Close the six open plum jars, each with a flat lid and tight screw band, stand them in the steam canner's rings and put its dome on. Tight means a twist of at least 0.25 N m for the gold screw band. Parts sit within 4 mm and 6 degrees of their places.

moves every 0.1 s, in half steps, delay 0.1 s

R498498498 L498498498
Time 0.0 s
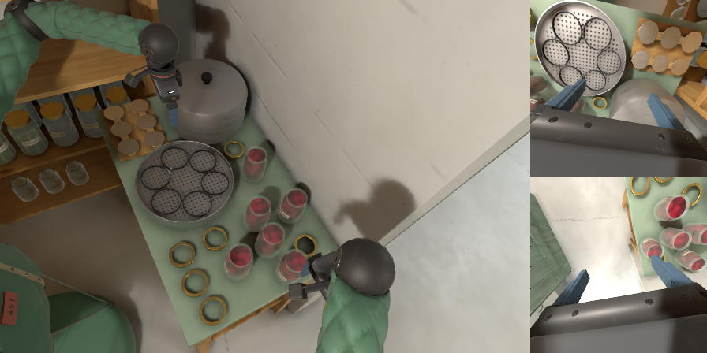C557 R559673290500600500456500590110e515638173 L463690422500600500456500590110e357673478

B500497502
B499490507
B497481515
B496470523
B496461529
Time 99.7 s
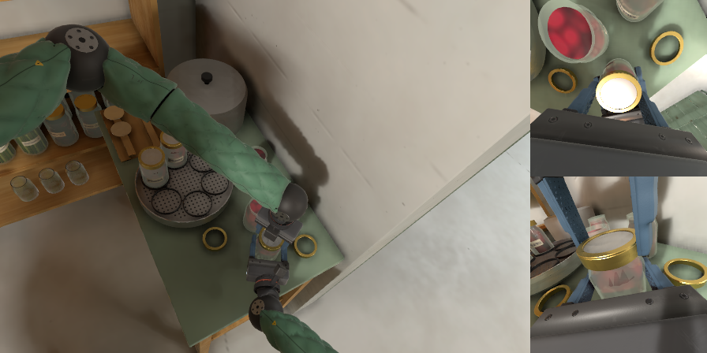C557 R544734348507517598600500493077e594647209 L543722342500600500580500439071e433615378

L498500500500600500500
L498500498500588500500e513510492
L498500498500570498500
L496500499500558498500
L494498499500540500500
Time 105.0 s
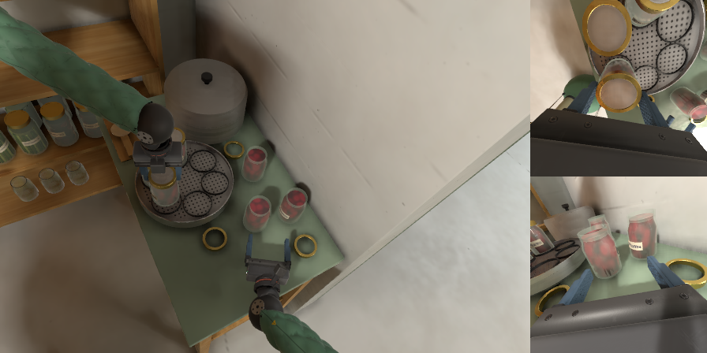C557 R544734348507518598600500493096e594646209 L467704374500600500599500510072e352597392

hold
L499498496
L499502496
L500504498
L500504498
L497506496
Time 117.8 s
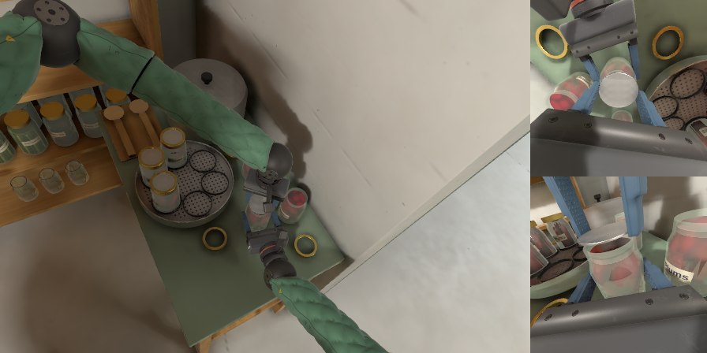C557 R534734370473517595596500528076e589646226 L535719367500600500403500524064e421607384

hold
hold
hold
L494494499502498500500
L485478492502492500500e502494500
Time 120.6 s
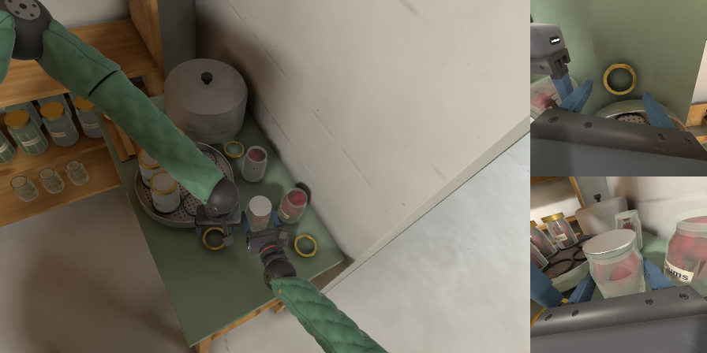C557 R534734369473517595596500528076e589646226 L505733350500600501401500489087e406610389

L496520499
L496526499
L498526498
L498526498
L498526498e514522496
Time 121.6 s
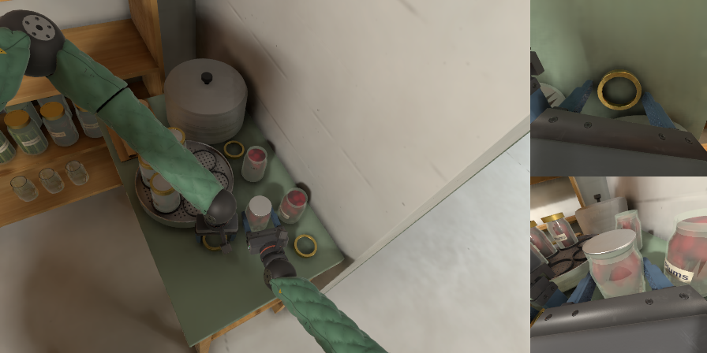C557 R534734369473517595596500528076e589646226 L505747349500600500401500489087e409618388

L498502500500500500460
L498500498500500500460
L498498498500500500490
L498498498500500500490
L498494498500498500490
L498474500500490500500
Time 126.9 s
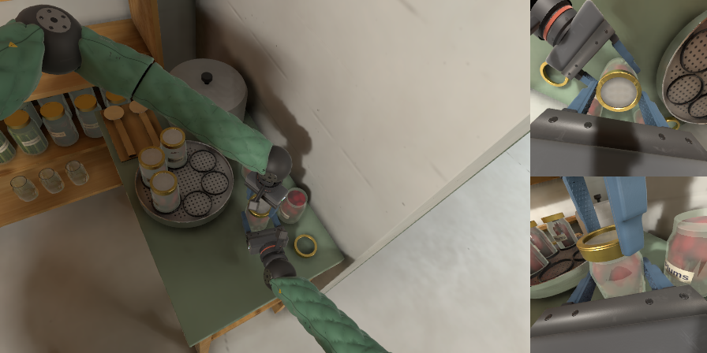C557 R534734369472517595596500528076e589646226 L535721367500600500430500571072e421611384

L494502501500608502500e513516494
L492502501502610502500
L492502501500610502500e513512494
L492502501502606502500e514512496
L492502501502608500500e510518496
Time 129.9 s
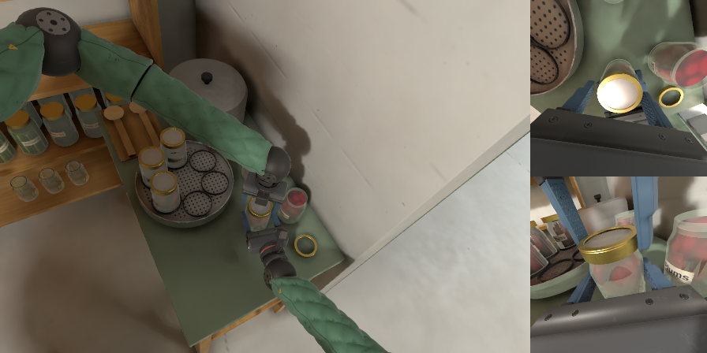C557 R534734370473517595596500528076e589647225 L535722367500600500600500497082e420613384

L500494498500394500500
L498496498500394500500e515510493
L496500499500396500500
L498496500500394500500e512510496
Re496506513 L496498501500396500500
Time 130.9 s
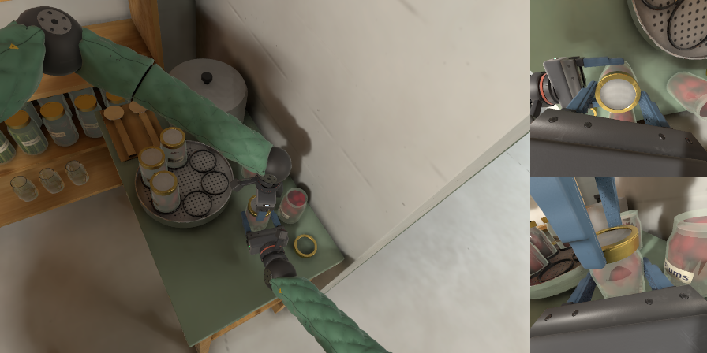C557 R534734370472517595596500528076e589646226 L535722367500600500498500600072e421612384

L498496500500502500490
L496498501500530500490e515510493
Re495506507 L496500501500566500490
L496500501500592500500e510518496
Re496506513 L496500501500604500500
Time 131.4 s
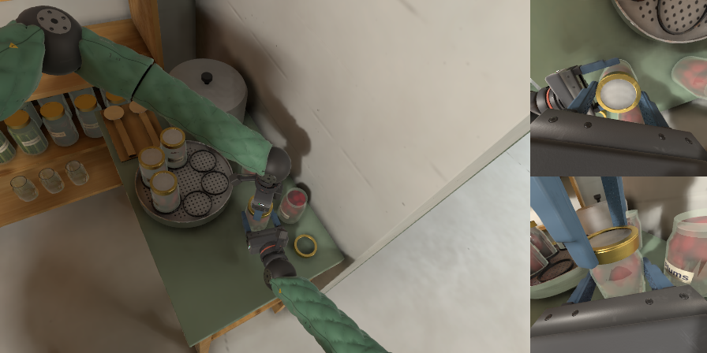C557 R534734370473517595596500528076e589646226 L535722367500600501529499596071e421612384

L496500501500608502500
L496500501500612502500
L496500499500612500500e511516494
Re495506509 L496500499500614502500
L496500499500612502500
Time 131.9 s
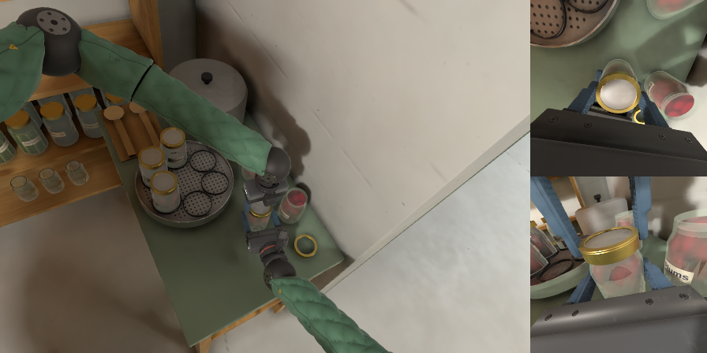C557 R534734370473517595596500528076e589646226 L535722367500600500597499526071e420613384

L496500499500610502500e511518494
L494500499500610502500
L494500499500610502500e515512493
L494500499500602502500
L494500499500590502500e513512494
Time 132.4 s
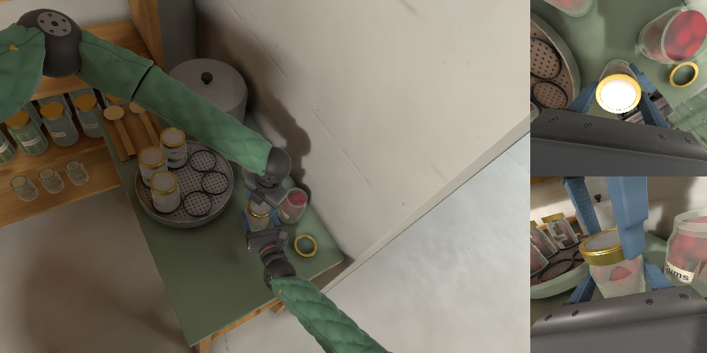C557 R534734370472517595596500528076e589646226 L535722367501600500572500431071e420613384

L492498499500570502500
L492498499500556502500
L492498499500534502500
hold
L492498501
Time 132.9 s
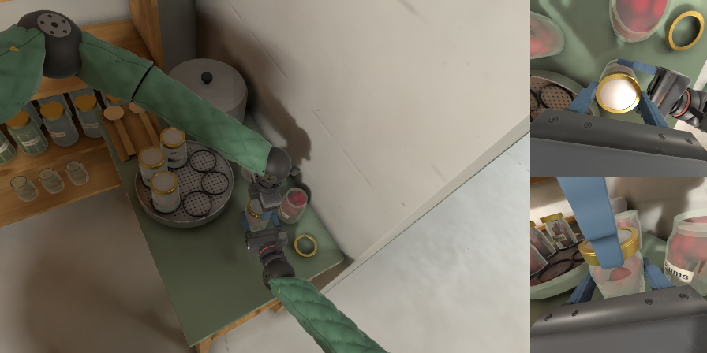C557 R534734369474517595596500526076e589646226 L535722367501600500531499405071e420614384

hold
R500498498500496500515
hold
hold
R498496498
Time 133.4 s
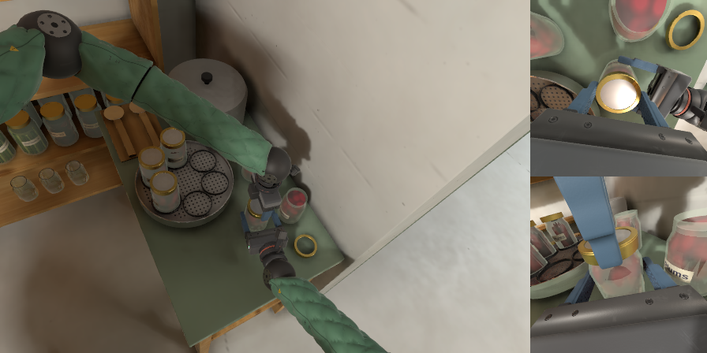C557 R535734369473517595596500527091e589646226 L535722367500600500530500405071e420614384

hold
L496482501
L496460501
L498430498
Re494502513 L497406496e498464502
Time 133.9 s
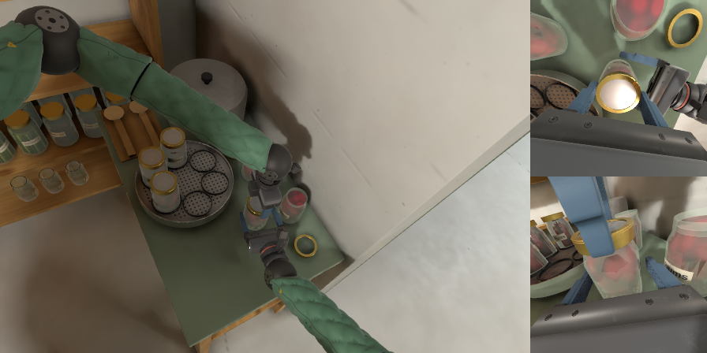C557 R535734370472517595596500528091e589645226 L535718367499600500530500404071e419612384

Re492506515 L494394503e496454503
L489394508e488458504
L479414520500484500500e481466505
L469440531500466498500e473478506
L460468539500450500500e471496509
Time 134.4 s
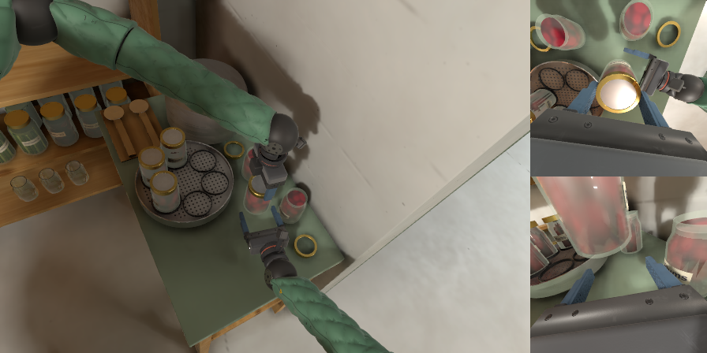C557 R535734369472517595596500528091e589645226 L532695370500600500537500407071e413599386

L460480541502442500500e473502508
L458490541502438500500e477504508
L457500537500440500500e477508506
L457494537500440500500e477506506
L457498537500440500500e477510506
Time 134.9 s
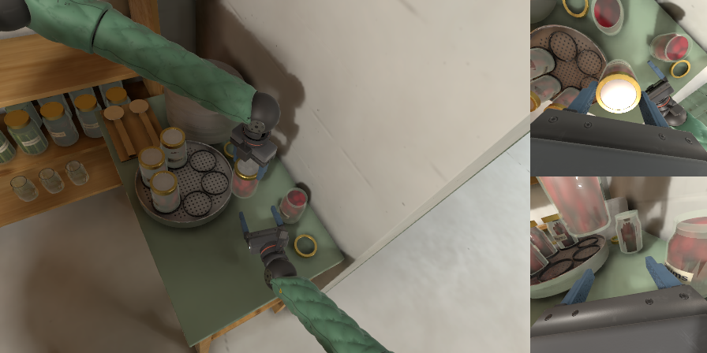C557 R535734369472517595596500528091e589645226 L522693381500600500580500440071e402596389

L458496541500438500500e479510505
L458498539500438500500e481512505
L458496539502440500500e478506504
L460496539502440500500e480506503
L458498539500438500500e478510504
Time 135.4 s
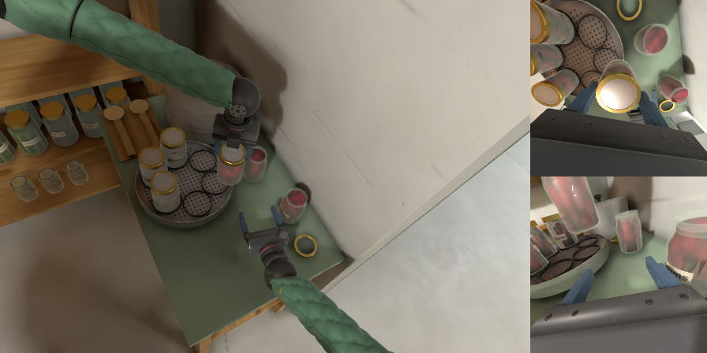C557 R534734369472517595596500528091e589645226 L511694392500600501600500493071e392595391

L458496539500438500500e480508503
L459500537500440500500e484512503
L461496537500440500500e484512503
L458496539500438500500e484510503
L457498537500440500500e486512502
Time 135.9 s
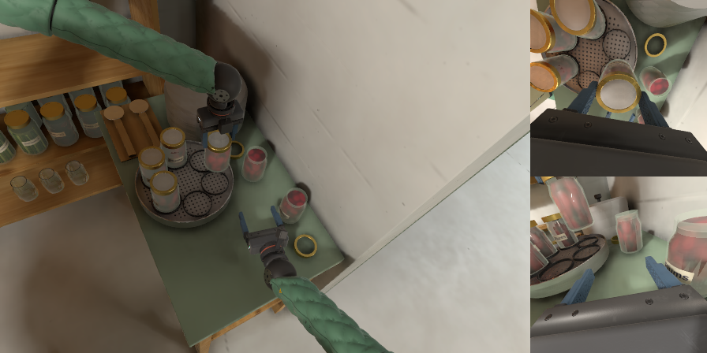C557 R534734370472517595596500528091e589645226 L500695403500600500587500549071e382595392

L461500535500442500500e490512502
L467502532500448500500e494512501
L470510529500464500500e502516502
L472520525500480500500e502522502
L482526513e512530502
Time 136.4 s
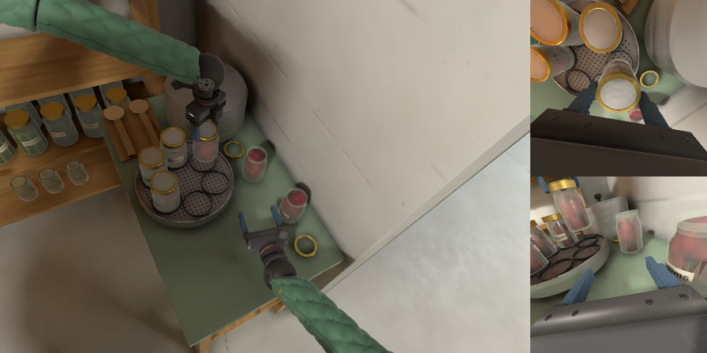C557 R534734370472517595596500528091e589645226 L490699413500600500556500583071e373596393

L492524503e525528502
L499512496
hold
hold
hold
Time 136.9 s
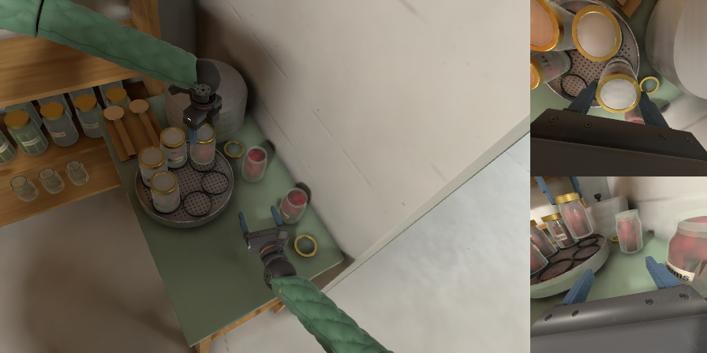C557 R534734370472517594596500528091e589645226 L489704414500600500556500583071e373598393

hold
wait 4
L501492496
L503490495
hold
hold
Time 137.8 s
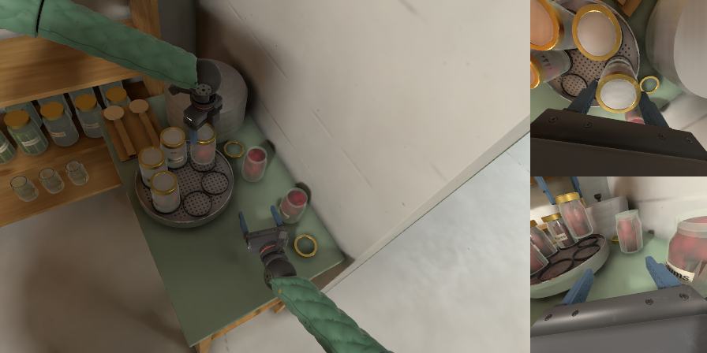C557 R534734370472517595596500528091e589645226 L490704414500600500556500583071e373598393

hold
L499498496
L499504496
L500508498
L500506498
L500506498
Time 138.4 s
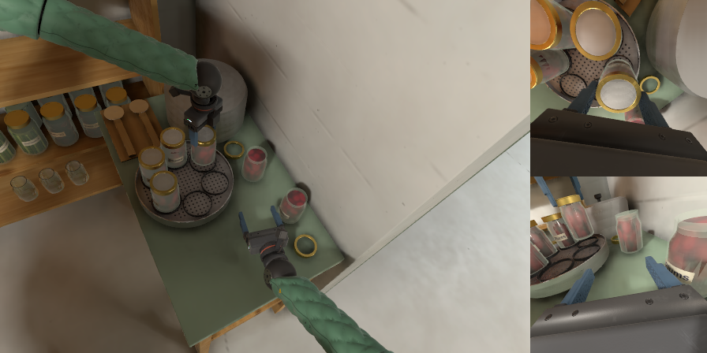C557 R534734370472517595596500528091e589645226 L490706414500600500556500583071e374599393

L500506498
L499506496
L499504496
L500504498
L500506498
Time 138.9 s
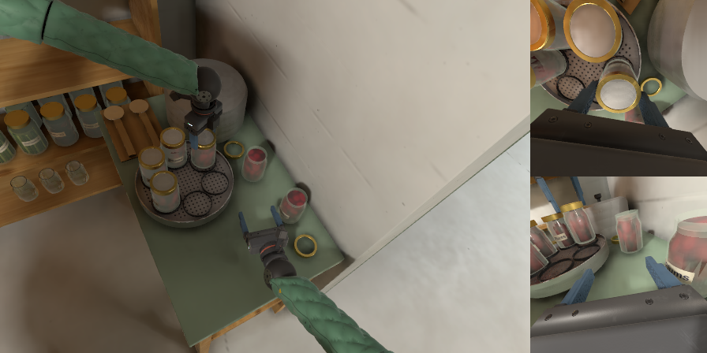C557 R534734370472517595596500528091e589645226 L490710414500600500556500583071e375602393

L499506496
L499504496
L499500496
hold
hold
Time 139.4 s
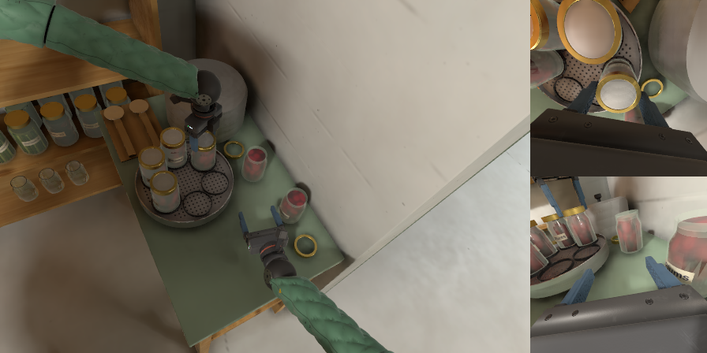C557 R534734370472517595596500528091e589645226 L490712414500600500556500583071e375603393

hold
L498500498500498502513
hold
hold
hold
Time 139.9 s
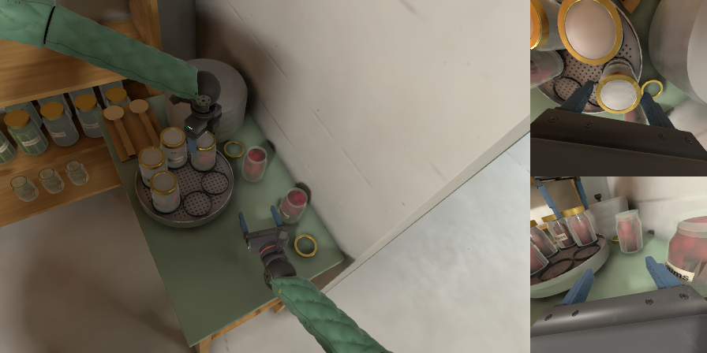C557 R534734370472517595596500528091e589645226 L490713414500600500555500583084e375603393

R501494494500508500500 L500484498500494500500
R508490487500522500500 L498464498500480500500
R514488475500536500500e496538474 L490440504500462500500
R521484468502546500500e495542468 L480420511500446500500
R529484469500554500500e491540483 L462416530500434500500
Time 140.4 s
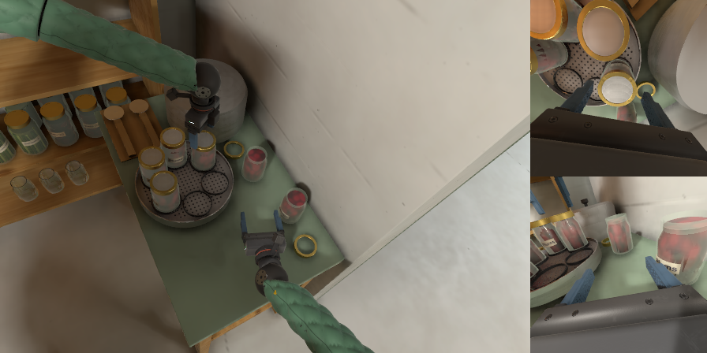C557 R537733366491517598600500509091e589648221 L488704415500600500537500593084e373600393

R541482475500560500500e486530504 L439434550500428500500e465476498
R545484491500562500503e480530526 L424462567500424500497e461490496
R548488506500560498500e471536543 L419488574500424500500e463504498
R545494515500558498504e464542554 L413510575500424500500e465516498
R537492518502554500500e459540561 L414518573500426500500e471518499
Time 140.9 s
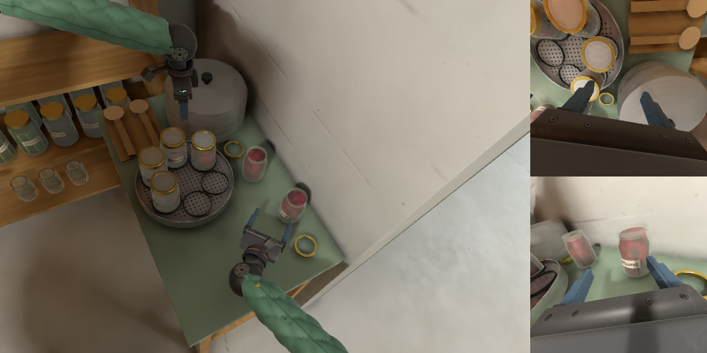C557 R548730363542518589590500457095e586656221 L471693431500600500470500595081e358593392

R531494513502546500500 L414520573500424500500e473522498
R522492509502534500500 L418518570500424500500e482522499
R513492504502522500500 L416518568502424502500e484524499
R504494499 L418518568502424502497e492520499
L420524568500426500500e500526502
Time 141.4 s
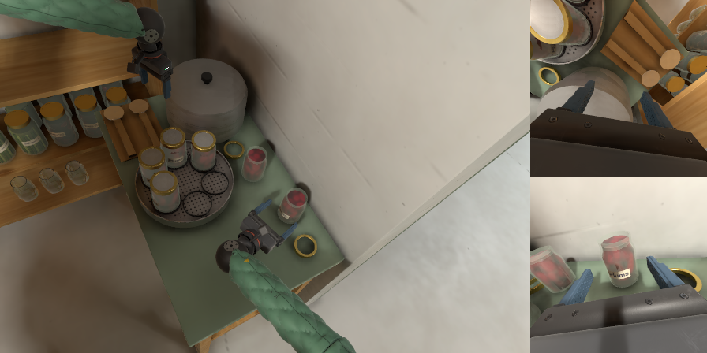C557 R554729367568517571572500431095e579663231 L448700452500600500414500551081e346597391

L425532565500428500500e507532503
L432542558502438502500e515538506
L447546545502456502500e521536505
L461548533502476500500e530540509
L471552521e534542509
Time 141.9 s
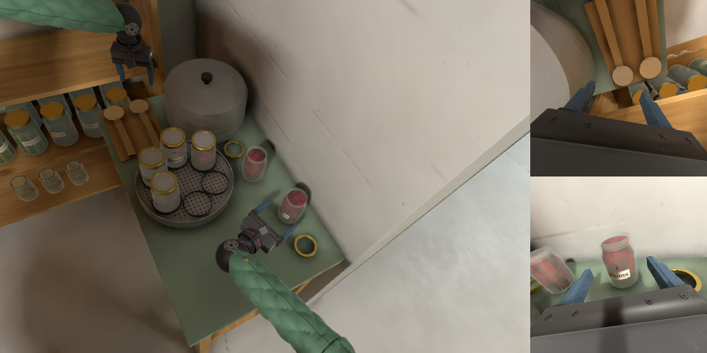C557 R554729367568517571572500431095e579664232 L430711468500600500400500499078e342602390

L482554513e538544508
L489558506e542546507
L494552503
L498540498
L499524496
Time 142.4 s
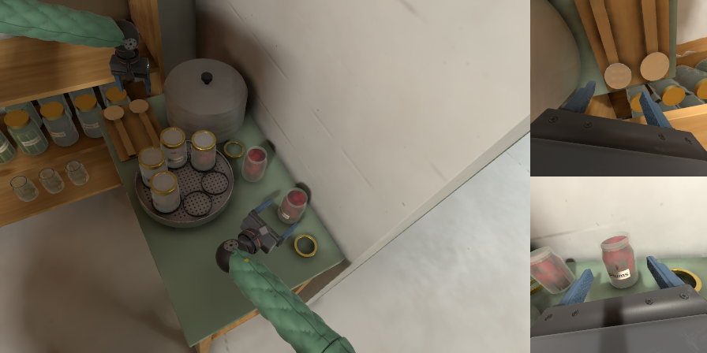C557 R554729367568517571572500431095e579663232 L427727471500600500400500498078e346610391

L499508496
hold
hold
hold
hold
R512502510e496512515 L502506498e527530504
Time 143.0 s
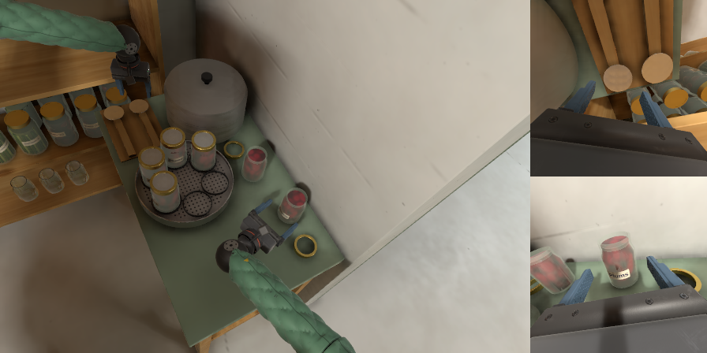C557 R554729366568517571572500431095e579663232 L426729471500600500400500498078e347612391

R524506522 L502518498
R531510531 L500524498
R534508537 L502520498
R534512533 L499524496
R531510529 L501524496500500500500
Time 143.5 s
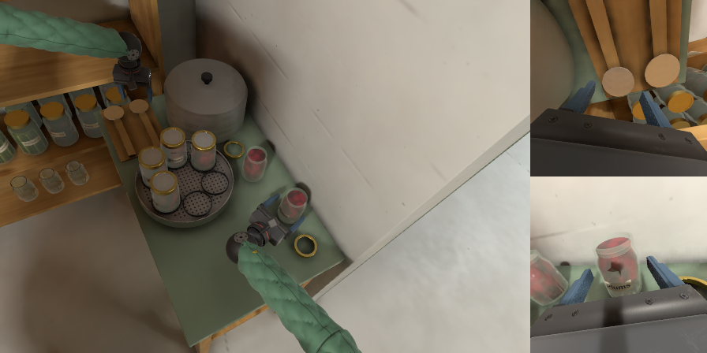C557 R562732374568517571572500431095e578665235 L427736471500600500400500498078e348616391

R524506522 L501526496
R516504514 L502524498
R509500505 L500520498
L499518496e537528502
L499508496e535520502
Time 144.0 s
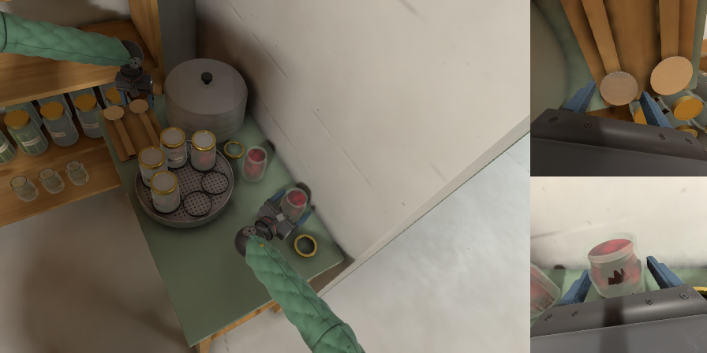C557 R567734379568517571572500431095e577665237 L427743471500600500400500498078e351621391

hold
hold
R500498498500500500460 L499494496500500500460
R500498498500500500460 L500496498500500500460
R500496498500500500460 L500496498500500500460
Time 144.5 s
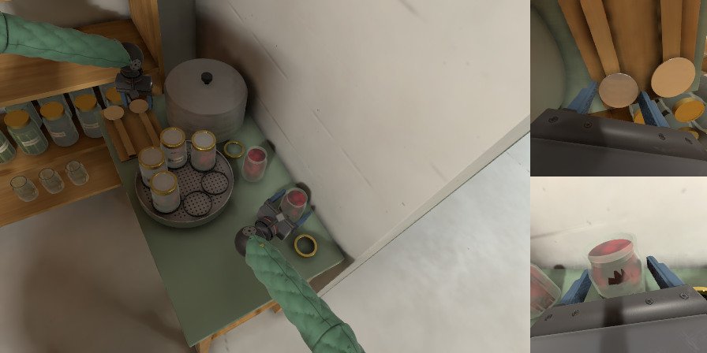C557 R567734379568517571572500431095e576665238 L427744471500600500400500498065e352622391

L499496496500500500490
R500496498500500500460 L499496496500500500490
R500496498500500500490 L499496496500500500490
R502496498500500500490
R502496498500500500490
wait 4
R499492496 L500472498
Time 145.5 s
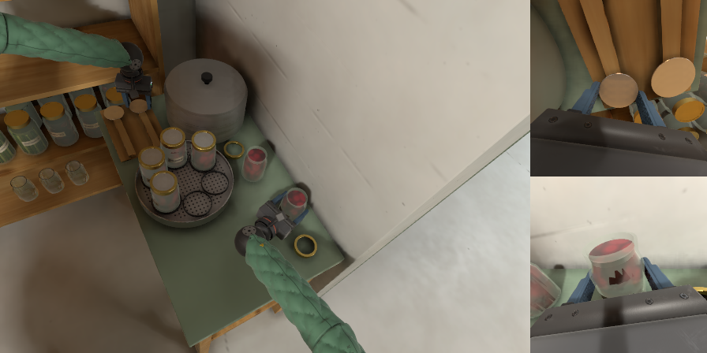C557 R567734379568517571572500431076e576665238 L427744471500600500400500498064e352622391

R499486496 L500446498500502502500
R495484497 L501414496502506500500e501468504
R489484496502500500500e493498517 L505396491500508500500
R485488494 L516382483500508500500
R485490494 L530384473500508500500
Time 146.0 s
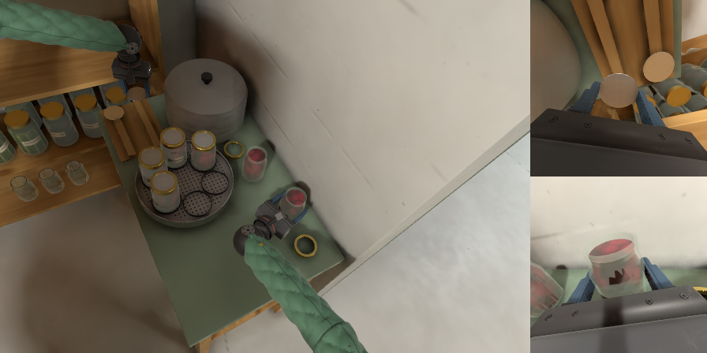C557 R565732379568517571572500431076e577664238 L428726471500600500400500502064e346612391

R483492495 L552398459500508500500
R483494495 L570420446498508502500e542468507
R483496495 L586446433498508502500e558476511
R485496494 L594466428500508500500e563494512
R485496494 L595482426500508500500e569500511
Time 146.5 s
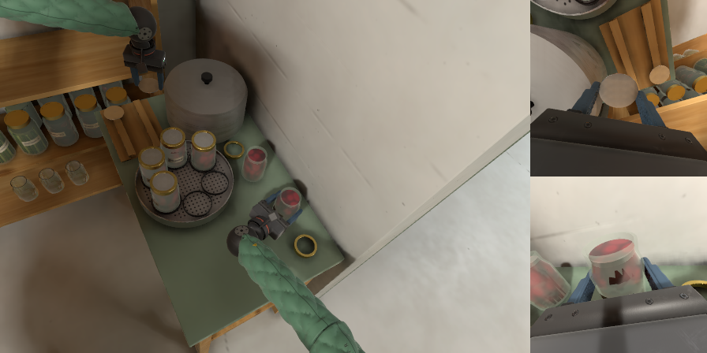C557 R560732378568517571572500431076e576665239 L448705455500600500401500511064e348600391

R485496496 L595488426500508500500e577504512
R489496496 L597490424500510500500e579504510
R495498495 L597492422500510500500e584504509
R499498496 L595490426500508498500e588506508
R497498496 L599488423500508498500e590510506
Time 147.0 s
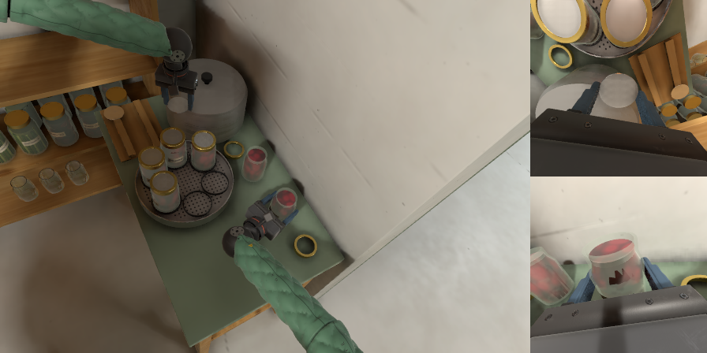C557 R558732378568517571572500431076e575666239 L471703438500600500402499518064e360598393

R497500496 L597490424500508500500e594514503
R500498498 L597490425500508500500e599510500
R502498498 L597492425500508500500e599508496
R499498496 L597490424500510500500e600514494
L595492424500508500500e600514490
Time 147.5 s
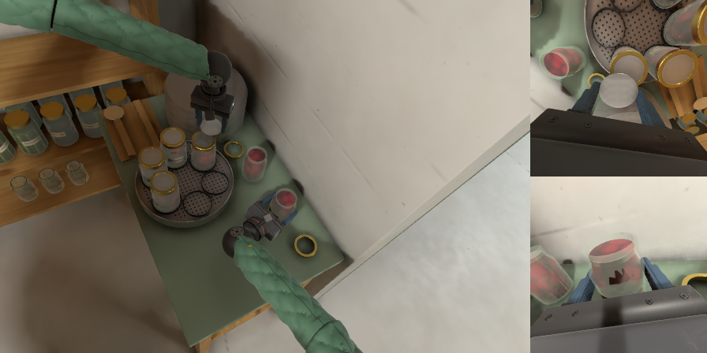C557 R558734378568517571572500431076e575666239 L498702418500600500403500525064e380596393

L597490424500508498500e603518487
L597490425500508498500e605516483
L595492426500508500500e608518478
L597490424500508500500e609518474
L595492424500508500500e605524471
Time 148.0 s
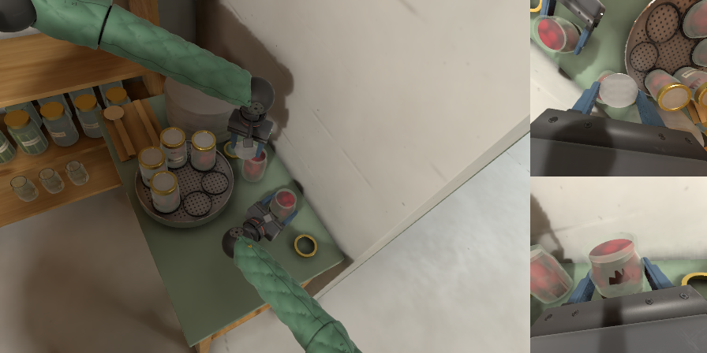C557 R558734378568517571572500431076e575666239 L524700398500600500406500533064e403596389

L595492426500510498500e604524467
L594496428502510498500
L581504436502506500500
L568512444500504500500
L550526459e570542468
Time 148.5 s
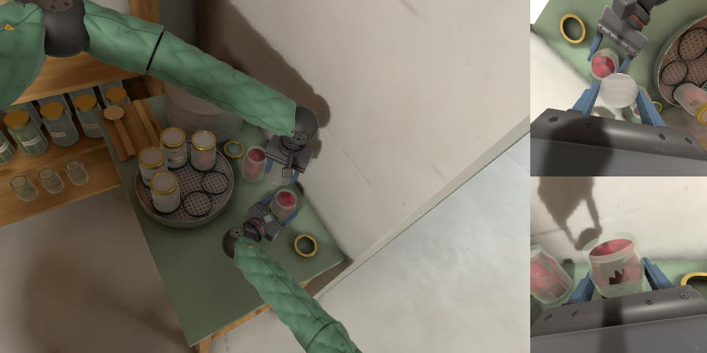C557 R558734378568517571572500431076e575667239 L548701379499600500408499539064e427598381

L534538472e558544472
L518540483e543546479
L503536493e528544485
L498518498
hold
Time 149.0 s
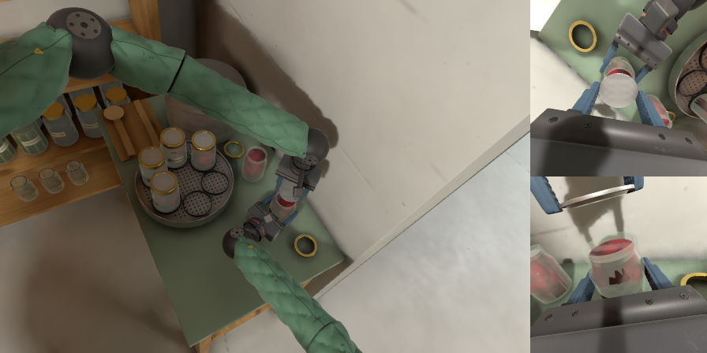C557 R558734377568517571572500431076e575666239 L555711374500600500408500540064e437605376

hold
hold
L496496501
hold
hold
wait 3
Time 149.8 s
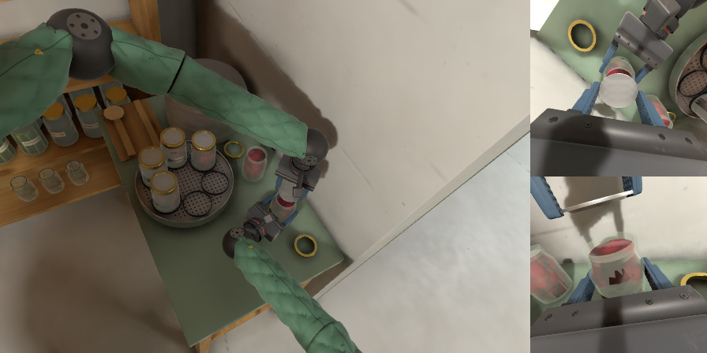C557 R558734377568517571572500431076e575666239 L555711374500600500408500540064e437606376

L494496501
hold
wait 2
L496506499
L496516499
L496520499
